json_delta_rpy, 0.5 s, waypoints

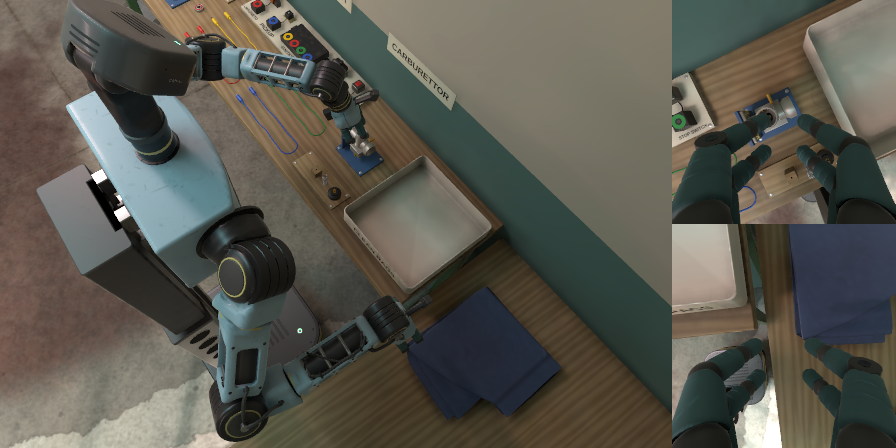R 291 -397 972, 29 -3 -96, -9 -100 0, 40, tips 19 -28 131, 19 28 131, -19 28 131, -19 -28 131. L 507 59 1026, 31 -14 -94, -43 -90 -1, 26, tips 19 21 131, 19 -21 131, -19 -21 131, -19 22 131. Base. Camera 35 -499 2074, 24 33 -91, 81 -59 0

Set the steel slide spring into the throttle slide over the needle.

{"right": {"position": {"x": -0.2, "y": 0.1, "z": 0.1}, "rotation": {"roll": -0.1, "pitch": 0.0, "yaw": 0.0}, "grip": 0.37, "thumb": {"thumb_x": 0.0, "thumb_y": -0.1, "thumb_z": 0.0}, "index": {"index_x": 0.0, "index_y": 0.8, "index_z": 0.0}, "middle": {"middle_x": 0.0, "middle_y": 0.1, "middle_z": -0.1}, "ring": {"ring_x": 0.0, "ring_y": 0.2, "ring_z": 0.1}}, "left": {"position": {"x": -92.8, "y": -13.5, "z": -52.3}, "rotation": {"roll": -0.3, "pitch": 0.4, "yaw": -3.7}, "thumb": {"thumb_x": 0.0, "thumb_y": -0.1, "thumb_z": 0.0}, "index": {"index_x": 0.0, "index_y": -0.1, "index_z": -0.1}, "middle": {"middle_x": 0.0, "middle_y": -0.2, "middle_z": 0.0}, "ring": {"ring_x": 0.0, "ring_y": 0.2, "ring_z": 0.5}}, "base": {"forward": 0.0, "left": 0.1, "turn_left": 0.0}}
